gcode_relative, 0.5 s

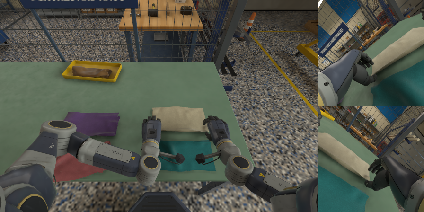R 421 -218 881, 52 0 -85, 85 6 52, 33, tips 15 22 125, 21 70 125, 4 70 125, -12 71 121, -27 72 109. L 422 12 881, 52 0 -85, -85 6 -52, 33, tips 15 -22 124, 21 -70 126, 4 -70 126, -12 -70 122, -28 -73 109. Base. Head 0 52. Camera 107 -1 1453, 61 0 -79, 0 -100 0

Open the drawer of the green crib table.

T1 G91 G1 X-14.3 Y2.0 Z47.9 A0.3 B15.3 C0.8 S31.8
T1 M100 (thumb) -0.1 2.7 -1.1
T2 G91 G1 X-14.2 Y3.7 Z48.7 A-0.2 B15.5 C-0.4 S32.1
T2 M100 (thumb) 1.2 -2.2 0.1
